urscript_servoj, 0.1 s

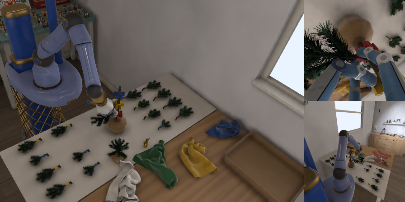R joints -26 33 -30 114 55 50 -127, 488 112 137, 3 40 -92, 6 92 40, 20, tips 0 29 101, 10 7 147, -10 8 147. Torso joints 521. Base. Camera 1230 -559 1211, -43 59 -68, 73 67 13
servoj([-0.4495, 0.5804, -0.5167, 1.9819, 0.9603, 0.8782, -2.2234])
rq_move(220)
set_thumb([0.000, 0.029, 0.101])
set_index([0.010, 0.007, 0.147])
set_middle([-0.010, 0.008, 0.147])
set_torso([0.521])
set_base([0.000, 0.000, 0.0000])

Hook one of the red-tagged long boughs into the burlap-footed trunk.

servoj([-0.4619, 0.5738, -0.5178, 1.9901, 0.9620, 0.8597, -2.2135])
rq_move(223)
set_thumb([0.000, 0.029, 0.102])
set_index([-0.007, 0.007, 0.141])
set_middle([0.006, 0.010, 0.142])
set_base([0.000, 0.000, 0.0003])
